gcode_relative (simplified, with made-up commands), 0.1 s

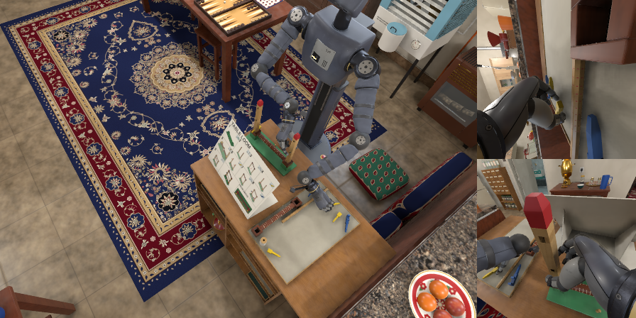R 478 219 183, -1 67 -74, 100 1 -1, 30, tips 16 16 124, 15 78 125, 6 44 74, -10 40 66, -21 39 59. L 461 527 20, -64 37 -67, -50 -86 0, 18, tips 14 -24 124, 15 -70 125, 6 -44 74, -10 -40 66, -22 -40 59. Base. Camera 1243 646 1499, -34 -36 -87, -77 63 4

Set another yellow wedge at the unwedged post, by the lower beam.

T1 G91 G1 X0.0 Y0.0 Z0.0 A0.0 B0.0 C0.0 S30.7
T2 G91 G1 X0.0 Y0.0 Z0.0 A0.0 B0.0 C0.0 S15.9
T2 M100 (thumb) -0.1 -5.0 -0.1
T2 M100 (index) 0.1 3.3 0.1
